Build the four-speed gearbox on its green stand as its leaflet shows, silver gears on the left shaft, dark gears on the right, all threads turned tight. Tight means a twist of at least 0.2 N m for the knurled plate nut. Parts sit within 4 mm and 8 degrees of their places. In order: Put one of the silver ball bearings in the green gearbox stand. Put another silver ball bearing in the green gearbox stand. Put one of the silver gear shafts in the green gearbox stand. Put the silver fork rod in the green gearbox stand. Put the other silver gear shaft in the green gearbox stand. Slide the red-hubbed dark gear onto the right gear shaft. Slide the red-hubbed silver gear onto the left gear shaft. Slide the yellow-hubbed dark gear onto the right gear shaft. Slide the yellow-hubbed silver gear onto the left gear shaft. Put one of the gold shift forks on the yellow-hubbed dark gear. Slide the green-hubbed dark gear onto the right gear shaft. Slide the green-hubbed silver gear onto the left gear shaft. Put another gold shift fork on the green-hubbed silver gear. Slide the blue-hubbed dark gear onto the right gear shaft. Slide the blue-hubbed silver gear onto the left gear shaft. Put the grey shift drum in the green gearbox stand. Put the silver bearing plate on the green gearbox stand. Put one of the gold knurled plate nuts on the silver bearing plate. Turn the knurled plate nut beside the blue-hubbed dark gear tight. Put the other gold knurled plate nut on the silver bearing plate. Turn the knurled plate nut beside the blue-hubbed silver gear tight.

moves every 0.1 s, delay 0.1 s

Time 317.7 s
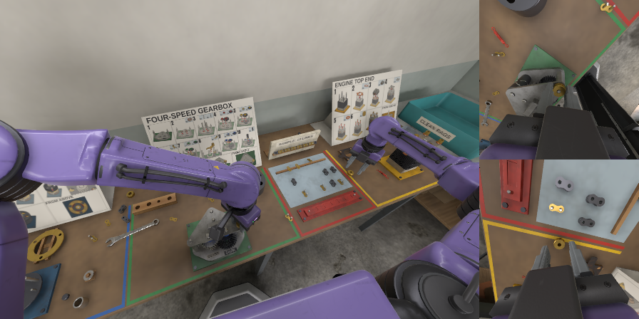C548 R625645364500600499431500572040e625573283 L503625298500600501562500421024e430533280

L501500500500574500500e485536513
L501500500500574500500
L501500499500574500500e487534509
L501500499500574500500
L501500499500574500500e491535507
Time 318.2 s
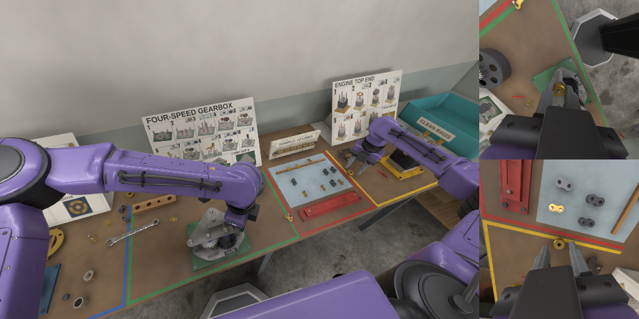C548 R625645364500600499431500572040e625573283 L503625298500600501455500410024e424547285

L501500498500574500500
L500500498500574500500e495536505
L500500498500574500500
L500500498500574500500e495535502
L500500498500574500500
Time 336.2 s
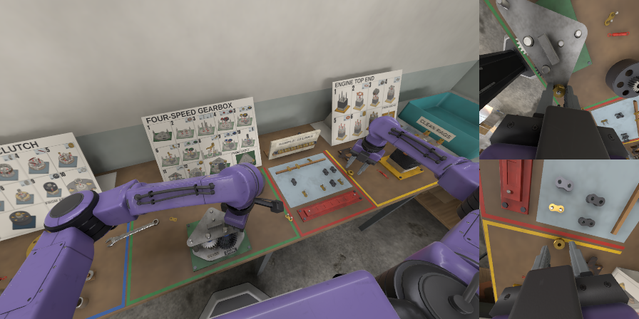C548 R625645364500600499431500572040e625573283 L503626298500600501533499594024e421585286

hold
R501501500
R501503501
R501505501501500500500
R500506500
R500506499
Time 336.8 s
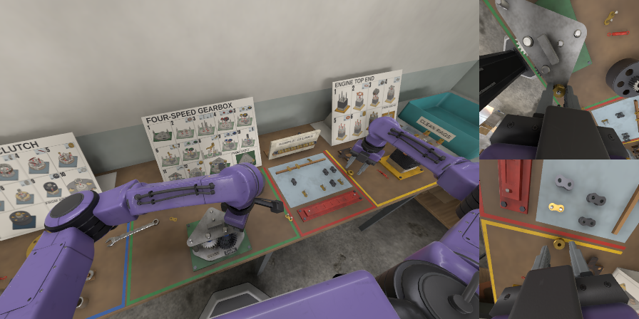C548 R626646365500600500431500572040e625573283 L504626298500600500534499594024e421585286

R500507499
R500507500
R500507500
R500506500
R500506499
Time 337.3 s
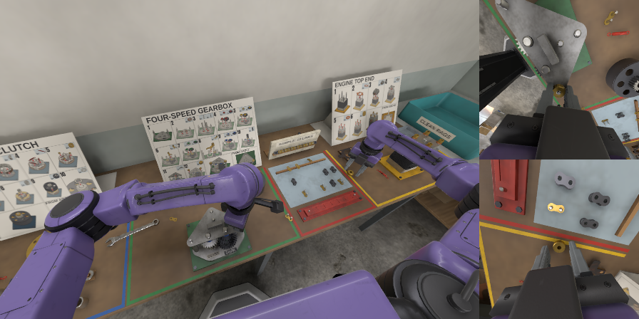C548 R626650365500600500431500572040e625573283 L504626298500600500534499594024e421585286

R500506500
R500506500
R500504500
hold
hold
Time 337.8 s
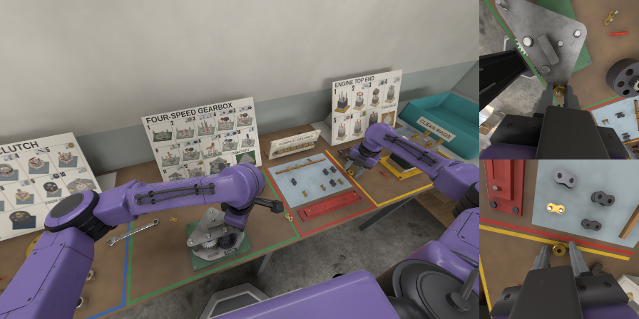C548 R626652365500600500431500572040e624574284 L504626298500600500534499594024e421585286

hold
L500500500
hold
hold
hold
R500500500500500500461 L500500500500500500510
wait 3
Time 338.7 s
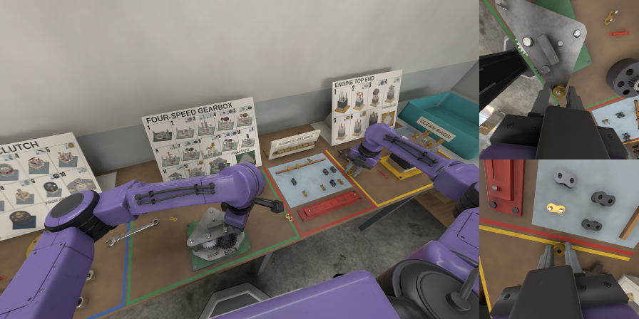C548 R626652365500600500431500572024e624574284 L504626298500600500534500594034e421585286

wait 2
L499496499
L499485499
R500496500 L492476499500497500500
R500485500 L476474499500491500500
R497472498500499500500 L458479499500485500500e460482487
R489458494500496500500 L442487498500480500500e447489477
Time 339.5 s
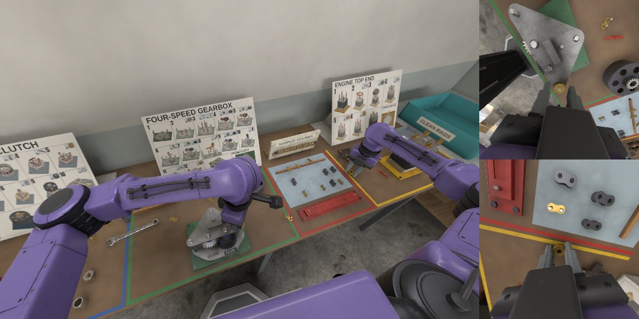C548 R625650365500600500430500572024e625573283 L499619298500600501528499596034e414578285

R477453489500492500500 L433494498499478500500e443492469
R466455483499487500500 L429498497499477500500e441493461
R456463478499483500500 L429499498499477501500e442495455
R449475474499479500500 L430499498500476501500e447497450
R444485471499477500500 L430499498499476501500
